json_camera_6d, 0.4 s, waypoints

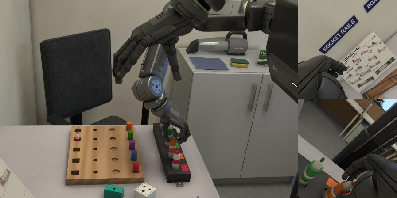R 81 128 1177, -7 90 42, 100 5 7, 27, tips 13 20 104, 20 59 105, 6 59 105, -8 34 55, -18 33 50. L -1 -41 622, -7 90 43, 99 1 15, 81, tips 13 10 103, 18 -89 104, 3 -90 105, -11 -90 102, -24 -88 86. Base. Camera 720, 7 -90 -43
{"right": {"position": [0.081, 0.128, 1.177], "rotation": [-0.047, -0.426, 0.903, 0.996, 0.045, 0.073], "gripper": 0.027, "thumb": [0.013, 0.020, 0.104], "index": [0.020, 0.059, 0.105], "middle": [0.006, 0.059, 0.105], "ring": [-0.008, 0.034, 0.055], "little": [-0.018, 0.033, 0.050]}, "left": {"position": [-0.001, -0.041, 0.622], "rotation": [-0.131, -0.440, 0.888, 0.989, 0.007, 0.149], "gripper": 0.081, "thumb": [0.013, 0.010, 0.103], "index": [0.018, -0.089, 0.104], "middle": [0.003, -0.090, 0.105], "ring": [-0.011, -0.090, 0.102], "little": [-0.024, -0.088, 0.086]}, "base": [0.000, 0.000, 0.000]}

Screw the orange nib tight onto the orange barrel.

{"right": {"position": [0.080, 0.127, 1.178], "rotation": [-0.842, -0.289, 0.456, 0.535, -0.331, 0.777], "gripper": 0.023, "thumb": [0.013, 0.022, 0.104], "index": [0.020, 0.056, 0.105], "middle": [0.006, 0.056, 0.105], "ring": [-0.008, 0.034, 0.055], "little": [-0.018, 0.033, 0.050]}, "left": {"position": [-0.001, -0.041, 0.621], "rotation": [-0.130, -0.442, 0.887, 0.989, 0.007, 0.149], "gripper": 0.081, "thumb": [0.013, 0.010, 0.103], "index": [0.018, -0.089, 0.104], "middle": [0.003, -0.090, 0.105], "ring": [-0.011, -0.090, 0.102], "little": [-0.024, -0.088, 0.086]}, "base": [0.000, 0.000, 0.000]}
